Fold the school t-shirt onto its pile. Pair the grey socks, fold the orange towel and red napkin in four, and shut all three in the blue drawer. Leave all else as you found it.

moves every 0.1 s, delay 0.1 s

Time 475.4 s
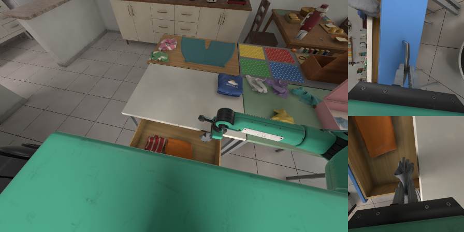C558 R553662315502600507522493597009e637594275 L491699272532547583484589456011e397644269 E512558

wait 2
R500501500
R500503500
R501505501501499499500
R501507501502498499500
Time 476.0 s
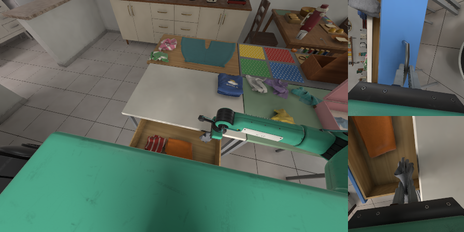C558 R554663315502600507521493597009e637594275 L491699272532547583484589456011e397644269 E512558

R500510501502498500500
R501511501503498500500
R501512501503498499500
R501512500503498499500
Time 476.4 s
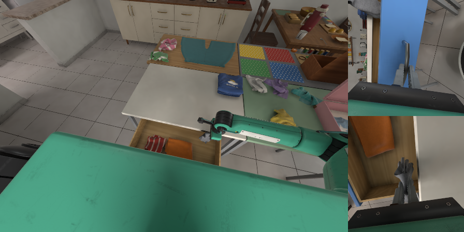C558 R554668316502599510518489598009e636597274 L491699272532547583484589456011e397644269 E512558

R500512500503498499500
R500512500503498499500
R500512500503498499500
R500512499503498499500e498510494
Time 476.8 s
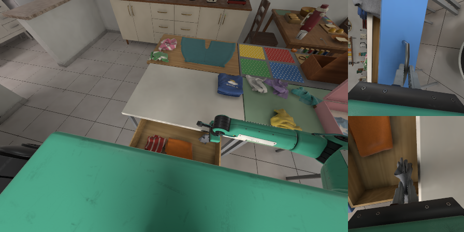C558 R554674317504599514514485598009e635599273 L491699272532547583484589456011e397644269 E512558

R499511497504498499500e498513491
R498510494504498499500e498512491
R498510493503498499500e499509493
R499510492503499499500e499508494
